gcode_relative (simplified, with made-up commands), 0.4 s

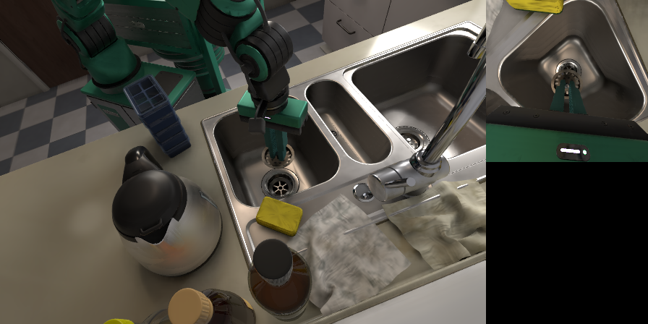R 388 600 798, 0 2 -100, 1 -100 -2, 11. Camera 711 769 1321, -43 -37 -82, -44 88 -17

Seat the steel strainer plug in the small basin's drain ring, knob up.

G91 G1 X-2.3 Y-4.4 Z-82.3 A-0.9 B0.4 C0.0 S0.0
